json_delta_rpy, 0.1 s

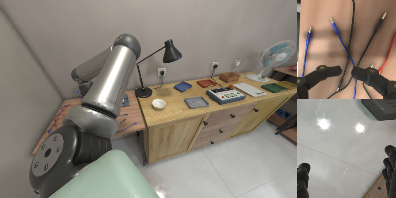R 323 -411 -6, 0 0 -100, 0 100 0, 126, tips 0 -75 145, 23 74 147, 0 74 147, -23 74 147. L 175 615 39, -13 -6 -99, 37 92 -10, 14, tips 0 17 129, 23 -103 129, 0 -15 131, -23 -103 129. Base. Head 45 38. Camera 114 61 552, 55 56 -62, 71 -71 0

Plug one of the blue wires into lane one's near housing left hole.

{"left": {"position": {"x": -5.7, "y": -8.2, "z": 2.4}, "rotation": {"roll": 2.1, "pitch": 5.8, "yaw": -1.0}, "grip": 0.12}}
